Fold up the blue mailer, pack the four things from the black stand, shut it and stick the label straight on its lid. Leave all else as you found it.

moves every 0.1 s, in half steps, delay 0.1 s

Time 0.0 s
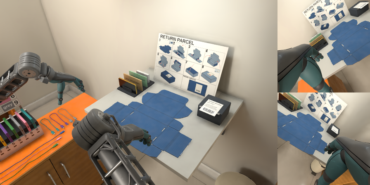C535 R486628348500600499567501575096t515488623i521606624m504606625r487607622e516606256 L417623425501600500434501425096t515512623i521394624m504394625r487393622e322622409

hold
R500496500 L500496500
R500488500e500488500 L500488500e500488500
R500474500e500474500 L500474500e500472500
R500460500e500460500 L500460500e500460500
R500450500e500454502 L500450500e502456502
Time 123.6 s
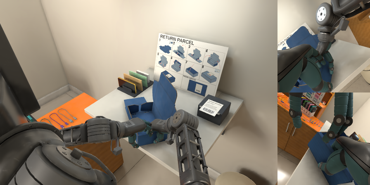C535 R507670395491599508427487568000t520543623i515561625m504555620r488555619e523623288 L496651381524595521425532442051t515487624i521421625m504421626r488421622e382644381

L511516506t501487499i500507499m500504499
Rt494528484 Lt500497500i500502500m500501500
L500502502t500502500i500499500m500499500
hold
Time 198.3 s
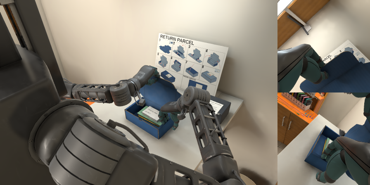C535 R523656404499600501430498571042t515519624i521574625m504576626r487575622e542616300 L513618442551556566461583459000t514460623i520448625m504448625r488446622e396623437

Ri500501500 L490562490537500462500e493520477
L495566495534500467500e508518478
Ri500501501 L500562500529500472500r500506497e520516480
Rm499506502 L502552502520500480500
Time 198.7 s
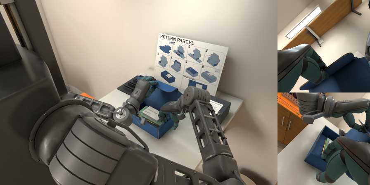C535 R523656404499600501430498571042t515519624i521575625m504576626r487575622e542616300 L512627441561522576485598484000t515460624i520448626m504448625r488449621e394626433

L500522498498500500500t505469484i499521490r500503499
L495492493474498523500
L490468492454498544500e472494514
R501508494 L493456495447500551500e485488517
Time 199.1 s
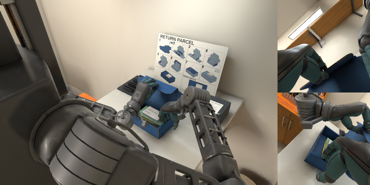C535 R523656404499600501430498571042t515519624i521576626m504576626r487575622e542616300 L512627441560526576482597481000t515461624i521448626m504447625r487449621e394627432

R509486484m499505501 L497458496452502546500e503488514
R517460472496504501500t500501500i500498499m500502500r500496500 L500470498464502536500t503475489i499515493m500507497e516490509
R529446470498524509500t501505499i500496499m501495498r500499500 L502484498480500520500t501491497i500505498m500502499r500501500e513492506
R538452474497544517500t501510499i500494499m501493498r500498500 Lt500501500i500498500m500498500r500499500
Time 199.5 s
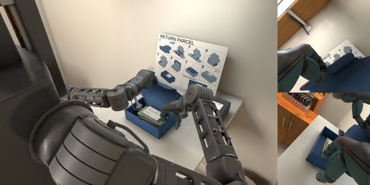C535 R525651400499600500432499573043t515519624i521574625m503579626r487574622e543615298 L511621440548562562457578455000t515461624i522449625m504449625r487449621e394625435

R542464477498560523500t500502500i500498500m500495499 Lt500503500i500496500m500496500r500496500
R543470479497570527500t500504500i500497500m500498500r500497500 Lt500504499i500494500m500494500r500495500
R544472483498572529500t501513497i500492499m500496499 Lt500514499i499483499m500485500r500486500
R543474490500570531500t500500501i500500501m500500501 L498498498t500506500i499491500m500493500r500491500
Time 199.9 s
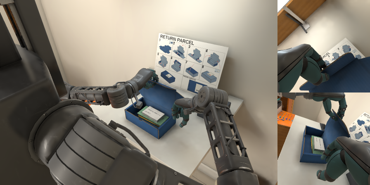C535 R533644396482598502470492595031t515525624i521570625m504573625r487572622e544611286 L511620439547564561456577454007t515465624i521444625m504443625r487445621e394625435

R535478501505564536500t500504500i500497500m500498500 L485484487t500508501i500490500m500491501r500490500
R527482515510560541500t499492502i500504501m500499501 L469472476498500500500m500495501r500493500
R523484524513560544500m500498500 L456470482488506502500m500495500
R520482531515560546500 L448474504474512505500t500502500i500498500m500497500
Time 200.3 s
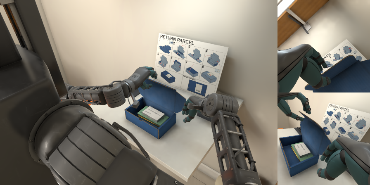C535 R539639398462591519517487598027t515528624i521568625m504571625r487571622e542611278 L507617436547565560455576453028t515475624i521432625m504432626r487432621e393625435

R516484531517556546500 L439482532461518508500e417488514
R514486530516552542500 L431488552449522510500r500499500e396492502
R513488524514548540500 L429498565442524507500e389488493
R511488524514548538500 L435508574439524502500e387462506
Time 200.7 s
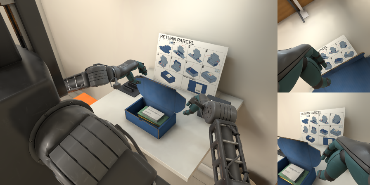C535 R542635405449573545557489582031t515524624i521570626m504570625r487571622e537617275 L494614442549581532444557440031t515476624i521430625m504430625r487430621e378623437

R511488526513546536500 L441518581439522500500
R512492528509534527500 L446524586438516496500
R514496530505520515500 L450530587436512494500
R512498522502510508500 L472542583435500490500
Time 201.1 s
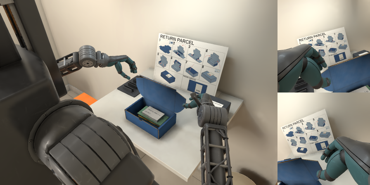C535 R545632411449557565578499562031t515524624i521570626m504570625r487571622e529625278 L482618457551585489435529429031t515476624i521430625m504430625r487430621e356612440

L495554580437484490500
L518556562449480492500
L530540541468484494500
L527520523485490497500
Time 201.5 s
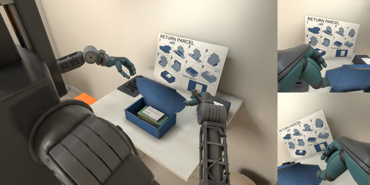C535 R546632413450556566580500560031t515524624i521570626m504570625r487571622e528627281 L482627471559571462443503418031t515476624i521430625m504430625r487430621e354610440

hold
L502502502
L500502498500500502500
hold
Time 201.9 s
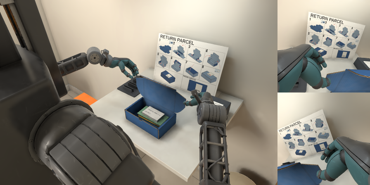C535 R546632413450556566580500560031t515524624i521570626m504570625r487571622e528627281 L485629473561569461445500416031t515476624i521430625m504430625r487430621e358613440

L500500500
hold
hold
L498498500
hold
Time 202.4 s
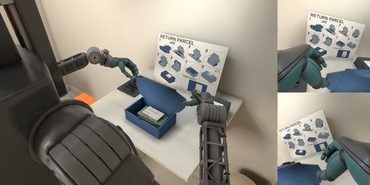C535 R546632413450556566580500560031t515524624i521570626m504570625r487571622e528627281 L485629473560570461445500416031t515476624i521430625m504430625r487430621e358612440

hold
hold
R494506511t500501500i500499500m500499500r500499500 L509510494t500499500i500501500m500501500r500501500
R486514523500498500500r500498500 L518520488r500502500
R480520531t500506499i500496499m500499500 L524526485500502500500t500495499i500503499m500502499
